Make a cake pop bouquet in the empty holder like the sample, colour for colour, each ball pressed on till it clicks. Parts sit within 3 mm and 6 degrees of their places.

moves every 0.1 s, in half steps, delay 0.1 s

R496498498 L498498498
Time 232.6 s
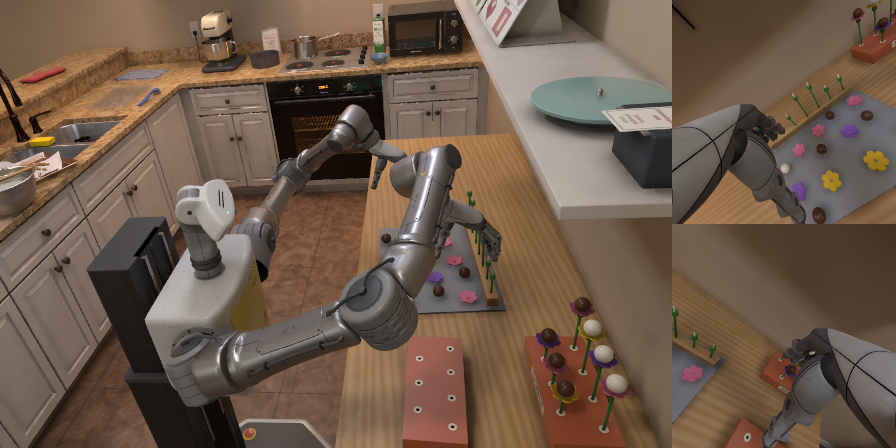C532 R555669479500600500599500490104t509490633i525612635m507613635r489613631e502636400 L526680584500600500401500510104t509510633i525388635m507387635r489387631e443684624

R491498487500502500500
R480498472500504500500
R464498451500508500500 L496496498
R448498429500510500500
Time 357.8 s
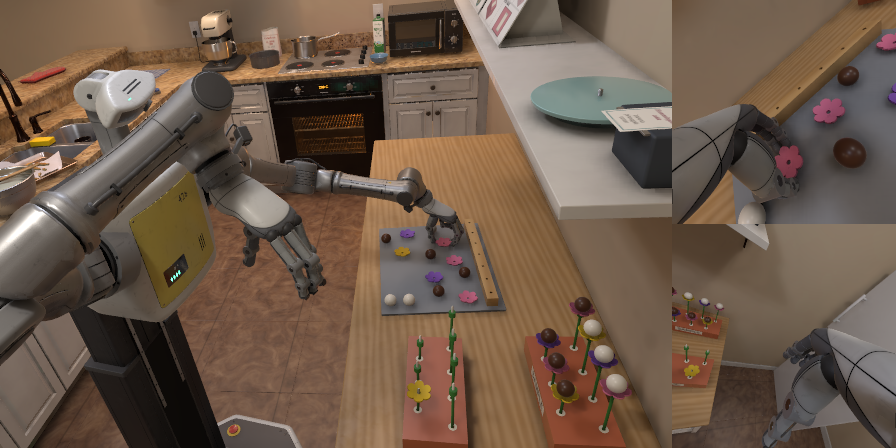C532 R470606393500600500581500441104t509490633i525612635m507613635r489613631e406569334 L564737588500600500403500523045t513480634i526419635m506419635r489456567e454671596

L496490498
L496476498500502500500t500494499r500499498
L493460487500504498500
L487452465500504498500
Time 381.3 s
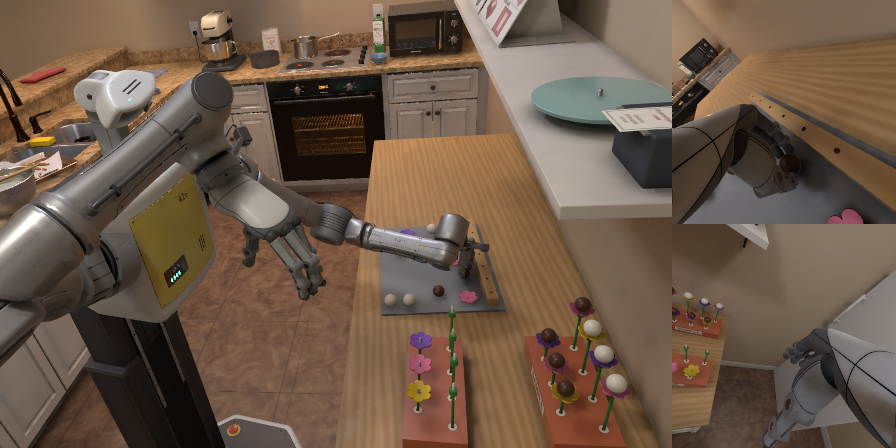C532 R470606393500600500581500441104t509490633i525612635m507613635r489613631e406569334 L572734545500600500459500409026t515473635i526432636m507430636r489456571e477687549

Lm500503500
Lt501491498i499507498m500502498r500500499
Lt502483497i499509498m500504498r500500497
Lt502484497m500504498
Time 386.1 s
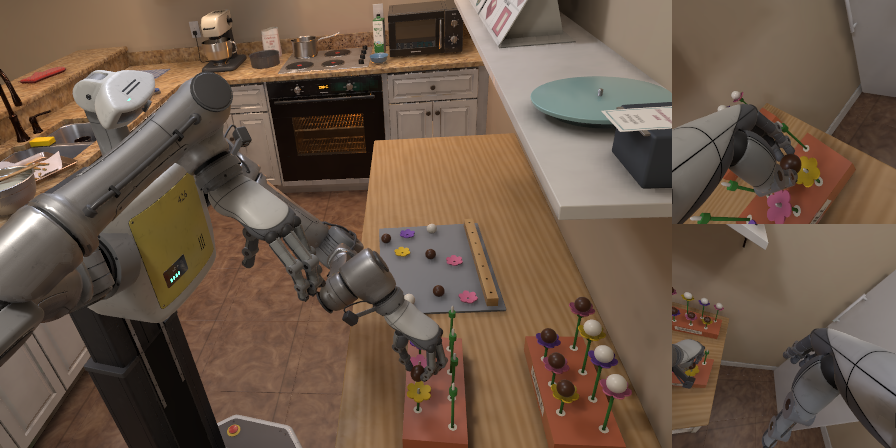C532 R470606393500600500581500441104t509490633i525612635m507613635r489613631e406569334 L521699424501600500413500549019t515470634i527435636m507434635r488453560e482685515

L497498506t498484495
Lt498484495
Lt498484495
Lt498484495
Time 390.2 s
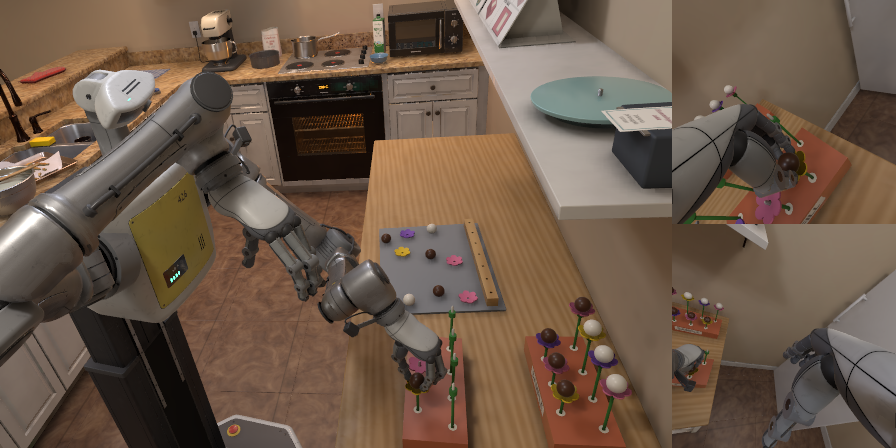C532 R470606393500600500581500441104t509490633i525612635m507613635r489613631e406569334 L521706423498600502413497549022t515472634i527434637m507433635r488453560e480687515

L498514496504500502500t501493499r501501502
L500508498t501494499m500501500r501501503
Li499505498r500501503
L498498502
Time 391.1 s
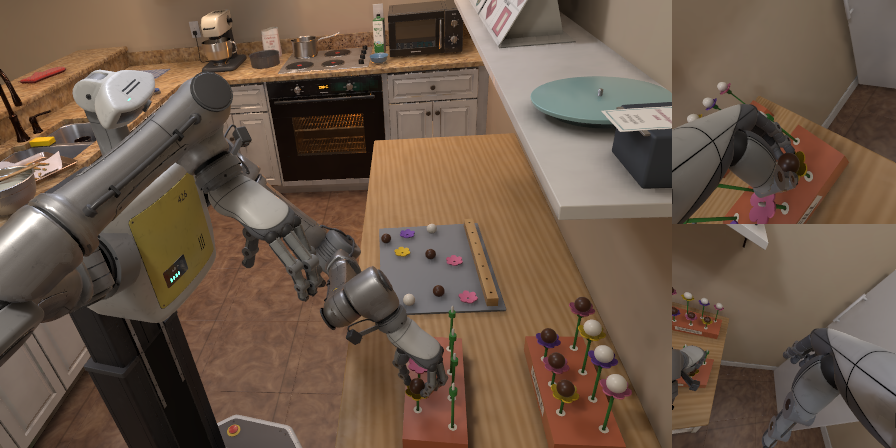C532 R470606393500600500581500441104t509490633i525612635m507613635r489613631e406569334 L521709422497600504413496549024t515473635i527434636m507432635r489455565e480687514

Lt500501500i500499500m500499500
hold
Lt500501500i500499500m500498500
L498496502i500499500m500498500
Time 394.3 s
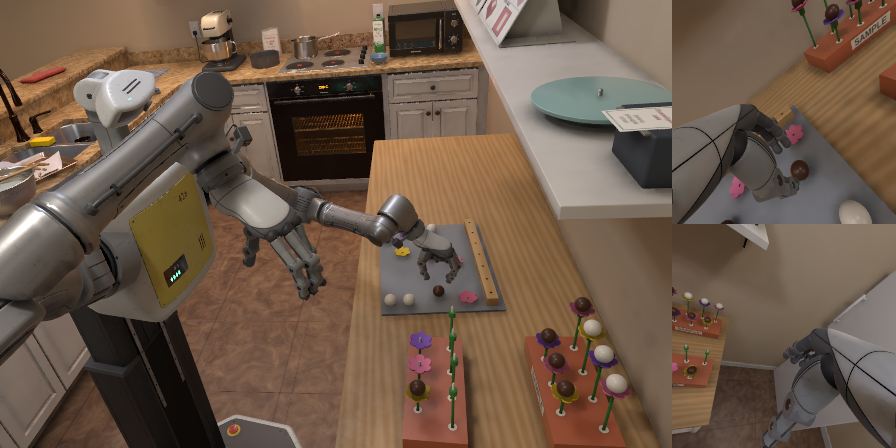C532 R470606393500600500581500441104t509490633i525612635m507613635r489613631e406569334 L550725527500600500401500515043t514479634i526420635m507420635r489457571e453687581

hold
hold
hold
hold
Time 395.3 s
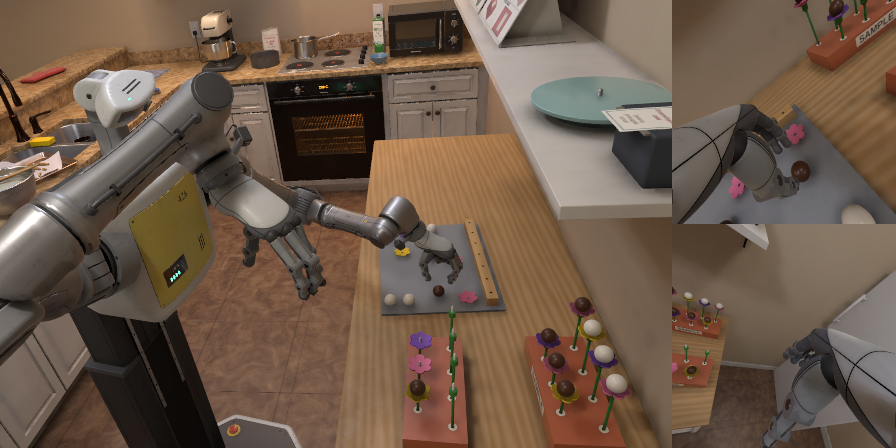C532 R470606393500600500581500441104t509490633i525612635m507613635r489613631e406569334 L550725526500600500401500514043t514479634i526420635m507420635r489457571e453688581

L494520501
L494528501
L496530502
L498526500
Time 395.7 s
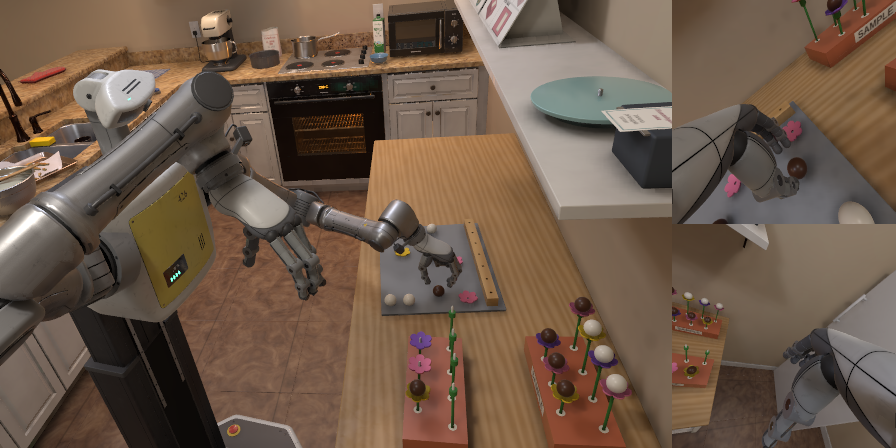C532 R470606393500600500581500441104t509490633i525612635m507613635r489613631e406569334 L549730527500600500401500514043t514479634i526420635m507420635r489457571e451689580

L498520500
L498512500
hold
hold
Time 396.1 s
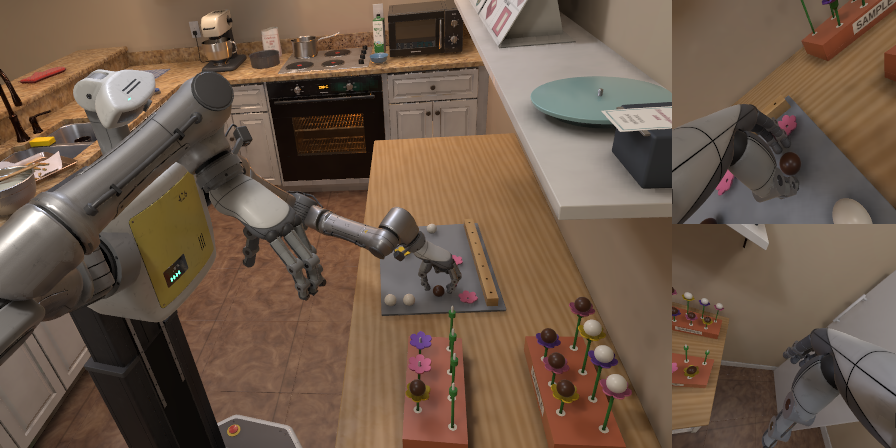C532 R470606393500600500581500441104t509490633i525612635m507613635r489613631e406569334 L549734527500600500401500514043t514479634i526420635m507420635r489457571e450691579

hold
Lt501497500i500503500m500503500
Lt501495500i500504500m500505500
Li500504500
Lt501496500i500504500m500505500
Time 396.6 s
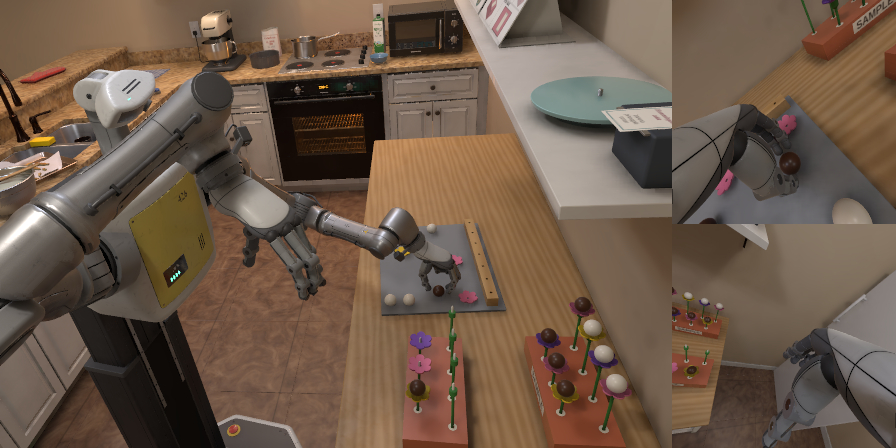C532 R470606393500600500581500441104t509490633i525612635m507613635r489613631e406569334 L549734527500600500401500514036t514476634i526423635m507423635r489457571e450691579

Lt501496500i500504500m500505500
Li500504500m500505500
Lt501496500i500504500m500505500
Lt501496500i500504500m500505500
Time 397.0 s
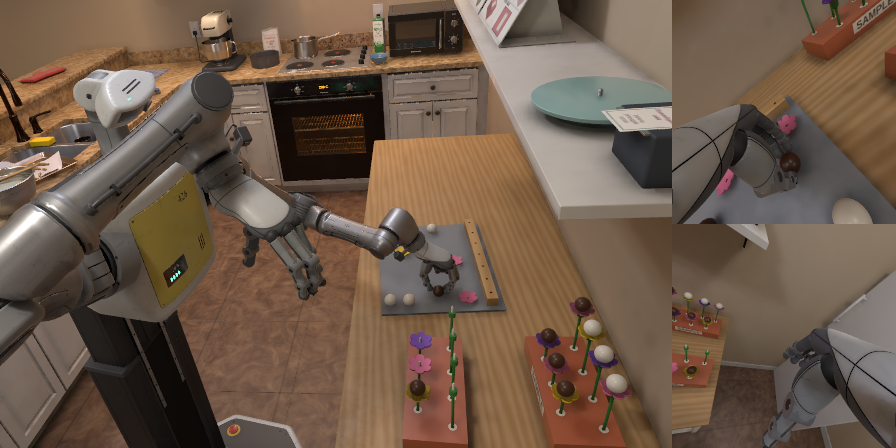C532 R470606393500600500581500441104t509490633i525612635m507613635r489613631e406569334 L549734527500600500401500514027t515472634i526428635m507429635r489457571e450691579

Lt500501500i500504500m500500499
Li500504500m500499500
Lt500496499i499500500m500502499
Lt501488498i499502499m500506499r500500498
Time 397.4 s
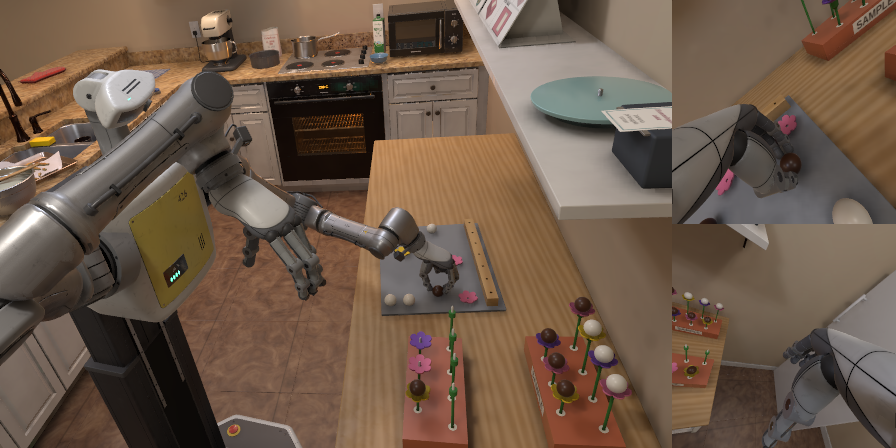C532 R470606393500600500581500441104t509490633i525612635m507613635r489613631e406569334 L549734527500600500401500514026t515473634i526431635m507430635r489457571e450691579

Lt501487497r500500497
Lt501488497i499505498m500506498r500500497
Lt501488497m500507497r500500497
Lt501489497i499506498r500500497
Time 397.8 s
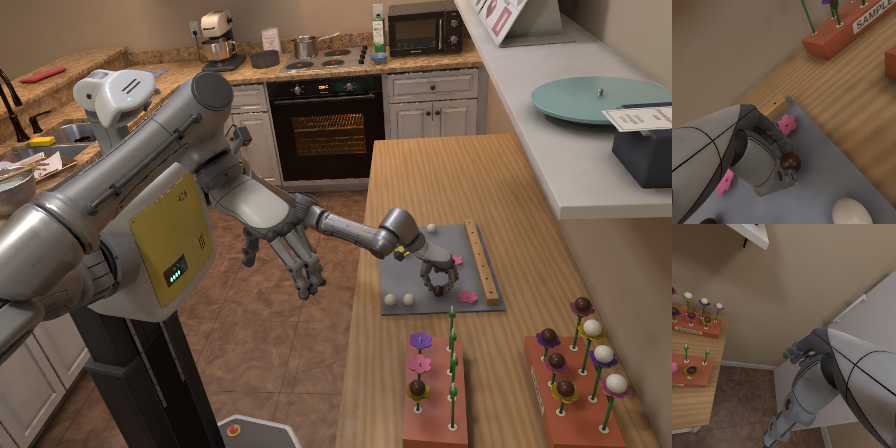C532 R470606393500600500581500441104t509490633i525612635m507613635r489613631e406569334 L549734527500600500401500514022t515469634i525431635m507431635r489457568e450691579

Lt500489498i500505499r500500497
Lt500489497r500500497
Lt500489497r500499497
L498490500500502500500t500489497r500499497
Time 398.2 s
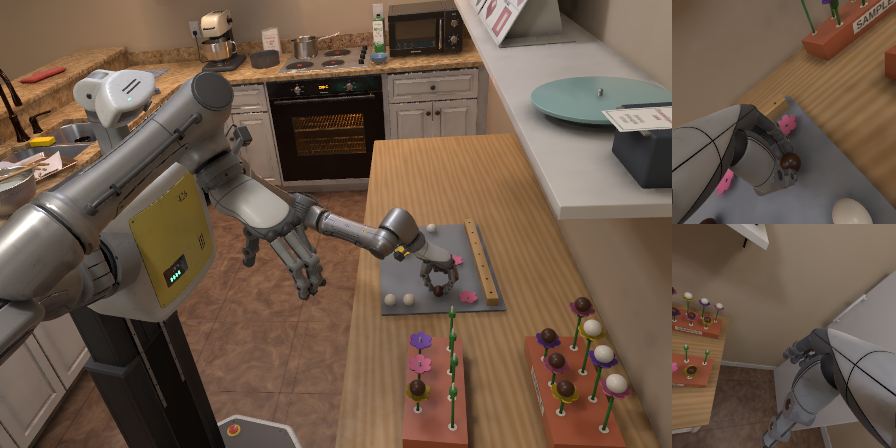C532 R470606393500600500581500441104t509490633i525612635m507613635r489613631e406569334 L549734527500600500401500514021t515469634i526431635m507432635r489456564e450691579

L498476500500506500500t500490498
L495460490500510500500t500490498i499505499r500499498
L488450471500516500500t500490498
L484444452500522500500t500489497m499506498r500499499
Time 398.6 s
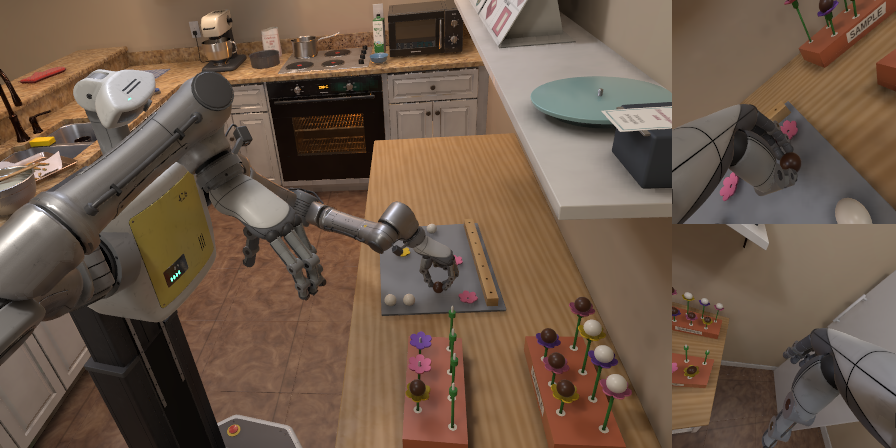C532 R470606393500600500581500441104t509490633i525612635m507613635r489613631e406569334 L549727524500600500402500522021t515469634i526431635m507432635r489455561e453688581

L479444438500526500500t500489497r500498499
L476444430500526500500t500487497m499507498
L473442421500526500500t500486496i499506498m500508497
L473440417498522500500t500484496i499507498
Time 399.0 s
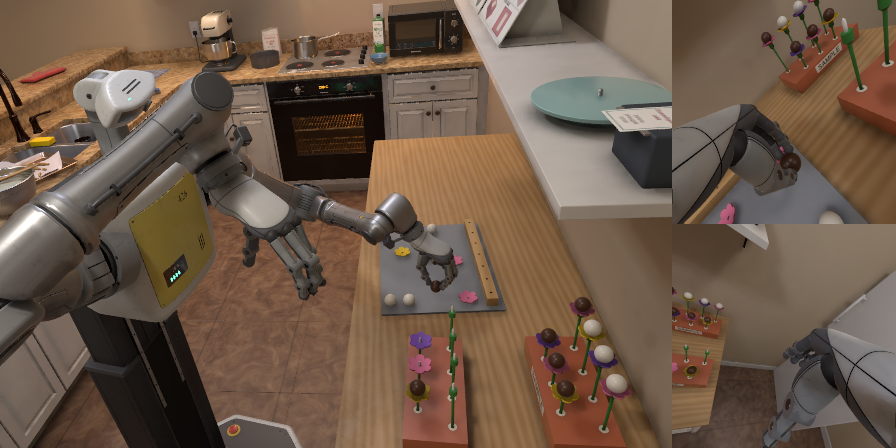C532 R470606393500600500581500441104t509490633i525612635m507613635r489613631e406569334 L544715509501600501408500540021t515469634i526431635m507432635r489453560e459684580

L471442415498520502500t500485496
L471442415500514502500t500484495i499508498m499510496
L471442413t500484495
L471442413500502500500t500484496
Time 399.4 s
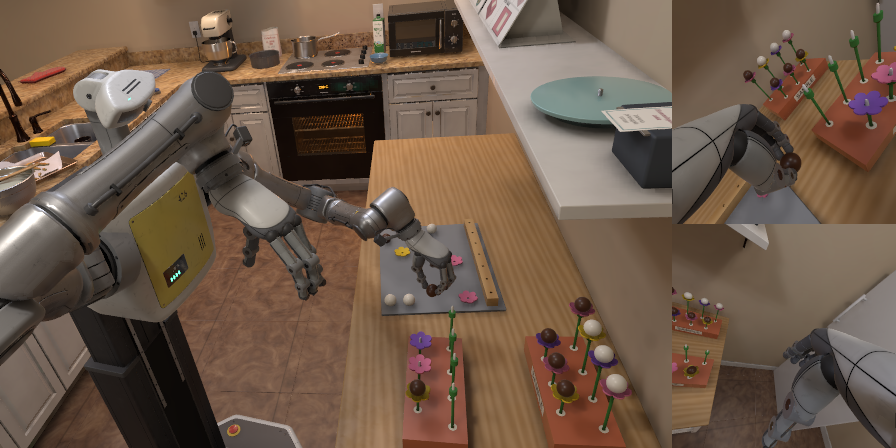C532 R470606393500600500581500441104t509490633i525612635m507613635r489613631e406569334 L539703491500600501413500549020t516468634i526432635m507432635r489453560e469683571

L470446409t500484496
L468454407t500484496
L468466405t500484495m500509497
L467480401t500484495e533500419
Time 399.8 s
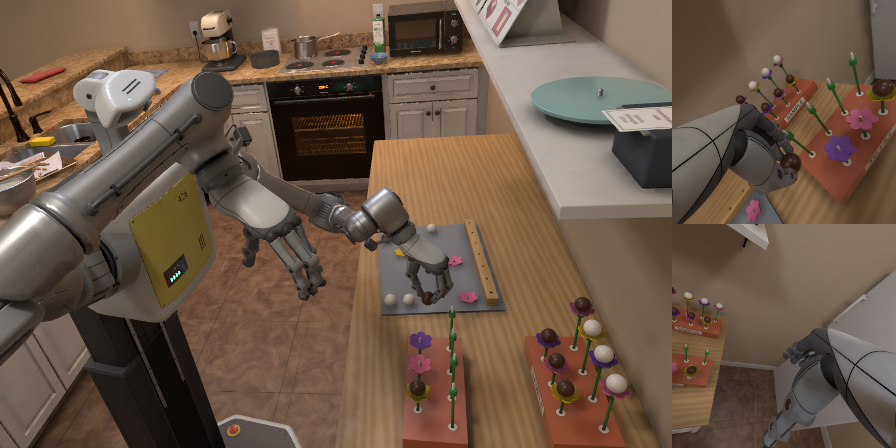C532 R470606393500600500581500441104t509490633i525612635m507613635r489613631e406569334 L533693470500600501413500549020t515468634i526432635m506433635r489453560e478683554

L467496401t500484495
L468510403t500484495
L470522411t500484495
L474524425t499487496i499506498m500508497
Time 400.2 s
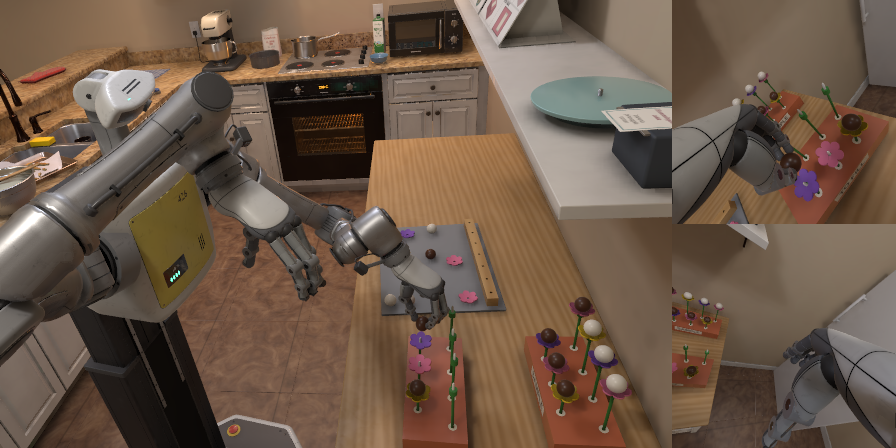C532 R470606393500600500581500441104t509490633i525612635m507613635r489613631e406568334 L527695449500600501413500549019t516468634i526432635m507433636r489453560e482685537

L480520448t499488497m500507497
L486514471t499489497i499505498
Lt499489497i499505499
Lt499489497
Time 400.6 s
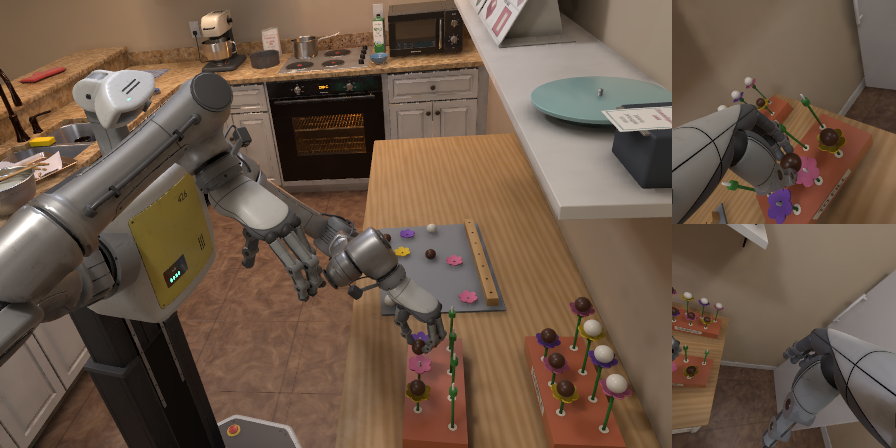C532 R470606393500600500581500441104t509490633i525612635m507613635r489613631e406568334 L524699441500600501413500549020t515469634i526432635m507433635r489453560e481686530

L500500504498500500500t499488497
Lt499488497
Lt499488497
L498498502t499488497
Lt499488497
L498498504t499488497
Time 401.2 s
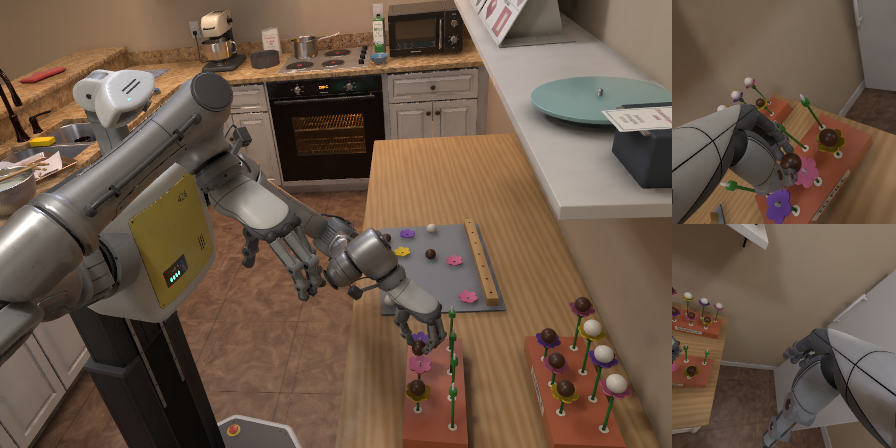C532 R470606393500600500581500441104t509490633i525612635m507613635r489613631e406569334 L524699441500600500413500549020t515469634i526432635m507433635r489453560e481687531

Lt499488497
Lt499488497
Lt499488497
Lt499488497
L498500502t498488497
L500510500t498488497
L500522498t498488497
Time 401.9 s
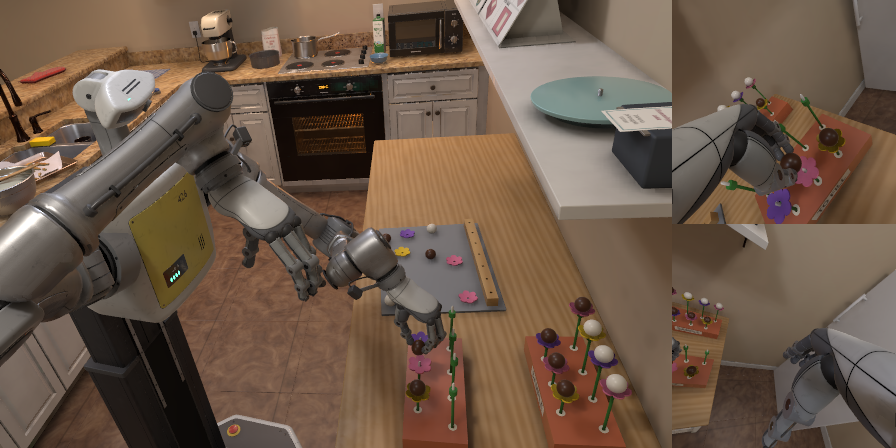C532 R470606393500600500581500441104t509490633i525612635m507613635r489613631e406568334 L524699441500600500413500549020t515469634i526432635m507433635r489453560e480687531

L500526500t498488497
L498524500t498488497
L498518502t498488496
L498514502t498488496
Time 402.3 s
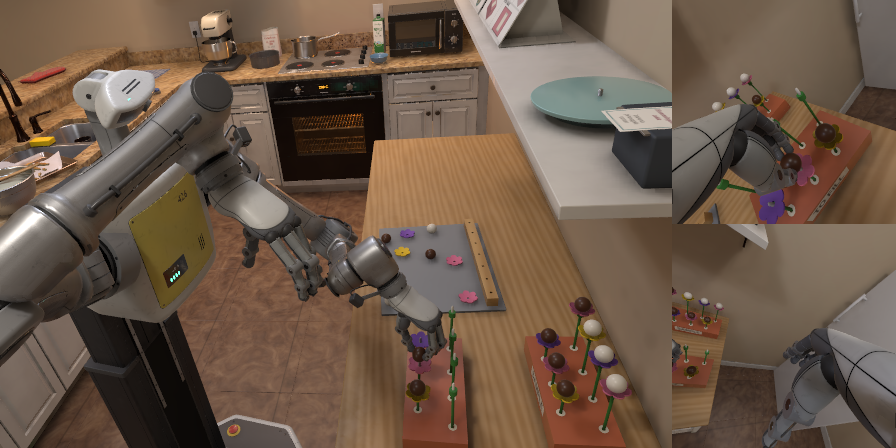C532 R470606393500600500581500441104t509490633i525612635m507613635r489613631e406569334 L524704441500600500413500549020t515469634i526432635m507433635r489453560e479689531

L500508504t498488497
Lt498488497
Lt498488497
Lt498488497
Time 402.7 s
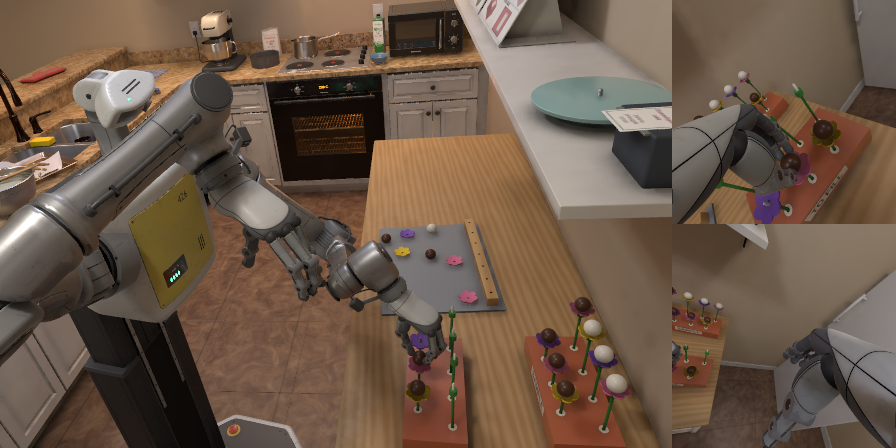C532 R470606393500600500581500441104t509490633i525612635m507613635r489613631e406569334 L524707441500600500413500549020t515469634i526432635m507433635r489453560e478690532

L498498502t498488497
L496504504t498488497
L494510505t498488497
L495514506t498488497
L498516504t498488497
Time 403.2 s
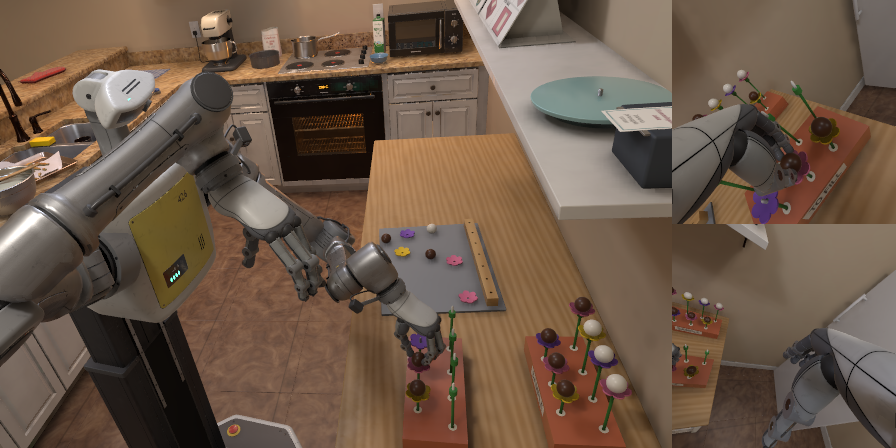C532 R470606393500600500581500441104t509490633i525612635m507613635r489613631e406569334 L524708441500600500413500549020t515469634i526432635m507433635r489453560e477690533

L498520504t498487496
L498526502t498486496m499507497
L498532502t498484496i499506498m499508497
L498536504t501483496i499507498
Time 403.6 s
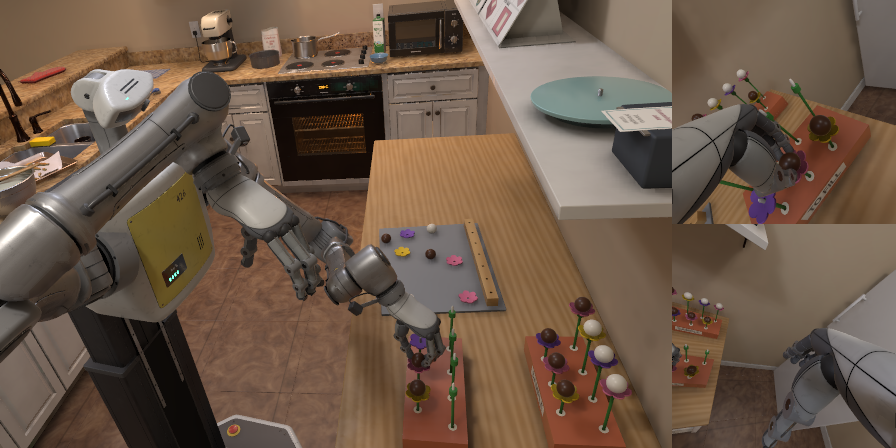C532 R469606393500600500581500441104t509490633i525612635m507613635r489613631e406569334 L524710441501600499413501549020t515469634i526432635m506434634r489453560e476691533

Lt501483496
Lt502482495
L497520506t502482495e502500504
L497508506t502482495
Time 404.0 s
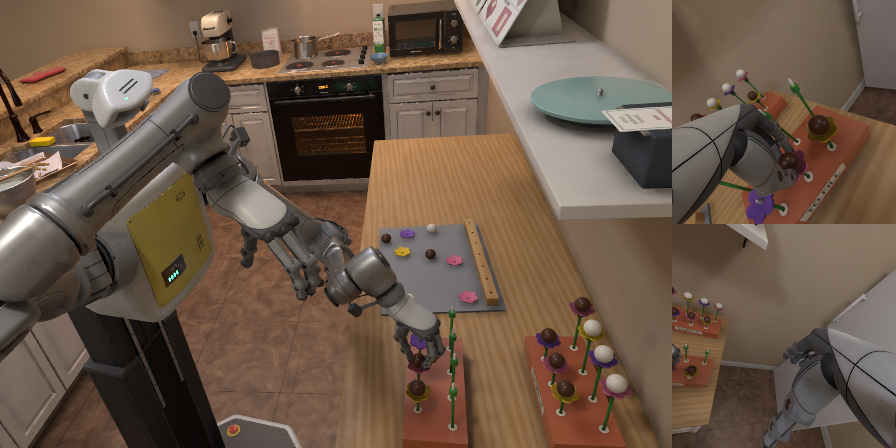C532 R469606393500600500581500441104t509490633i525612635m507613635r489613631e406569334 L524710441501600499413502549019t515469634i526433635m506434634r489453560e476691533

L499496506t501483495
L498484504t501483495
L496476504t501483495
L496470502t501488497i499505498m500506498
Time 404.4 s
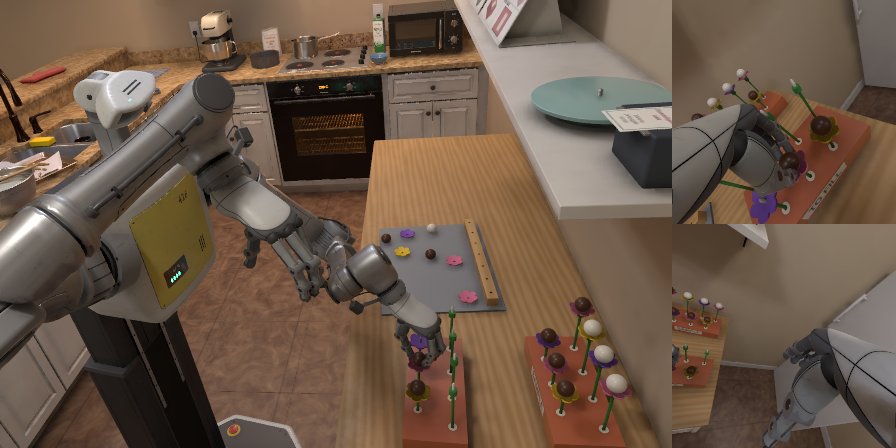C532 R470606393500600500581500441104t509490633i525612635m507613635r489613631e406569334 L524707442500600500413500549020t515469634i526432635m506433635r489453560e477690533

L498480502t501488497
L498492502t501488497
Lt501488497
hold
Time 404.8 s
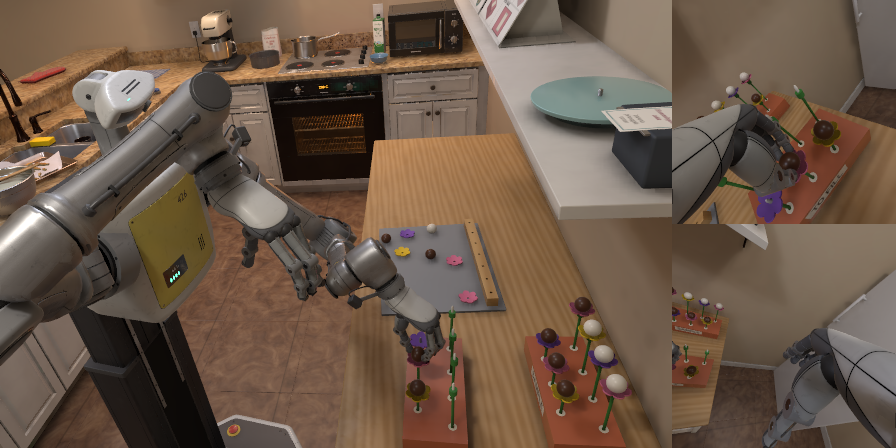C532 R470606393500600500581500441104t509490633i525612635m507613635r489613631e406569334 L524705442500600500413500549021t515469634i526432635m506433635r489453560e478689533

Lt501489497i499505499m500506498
L498504500504500502500t501491498i499503499m500505498
L498512496506500505500t501492499i499503500m500504499r500501501
L501516494506500505500t501494499i499502500
